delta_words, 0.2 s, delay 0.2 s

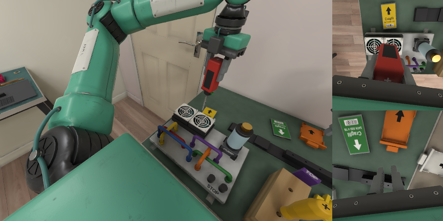R 579 358 240, 0 100 0, 94 0 -34, 16. L 155 204 365, -1 100 0, 61 0 -79, 42. Base. Camera 472, 0 72 70, 100 0 0

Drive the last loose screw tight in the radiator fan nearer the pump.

R right 1 down 1 near 2 tipaway 0 L right 43 up 3 near 40 tipaway 0 close 20 B500500500
